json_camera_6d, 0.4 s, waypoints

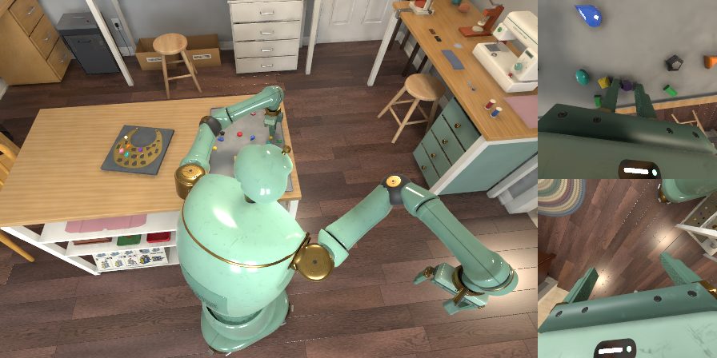R 471 314 772, -1 55 84, -83 -47 30, 110. L 20 -232 1327, 2 53 84, 29 -81 51, 28. Base. Camera 1009, 0 -54 -84
{"right": {"position": [0.471, 0.314, 0.772], "rotation": [-0.563, 0.690, -0.455, -0.827, -0.474, 0.303], "gripper": 0.110}, "left": {"position": [0.020, -0.232, 1.327], "rotation": [-0.958, -0.232, 0.171, 0.287, -0.813, 0.507], "gripper": 0.028}, "base": [0.000, 0.000, 0.000]}

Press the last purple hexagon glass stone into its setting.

{"right": {"position": [0.471, 0.314, 0.772], "rotation": [-0.563, 0.692, -0.453, -0.827, -0.474, 0.304], "gripper": 0.110}, "left": {"position": [0.020, -0.231, 1.328], "rotation": [-0.955, -0.242, 0.169, 0.295, -0.806, 0.513], "gripper": 0.009}, "base": [0.000, 0.000, -0.001]}
